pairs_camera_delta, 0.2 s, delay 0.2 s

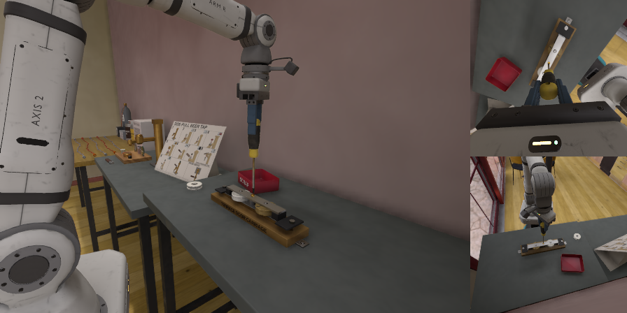R 50 -72 600, -1 97 25, -36 23 -90, 30. Camera 1170, 0 -97 -24

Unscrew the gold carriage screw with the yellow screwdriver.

position x=+0 y=+0 z=+0 rotation rx=+0.1 ry=+52.1 rz=+13.2 grip=-9
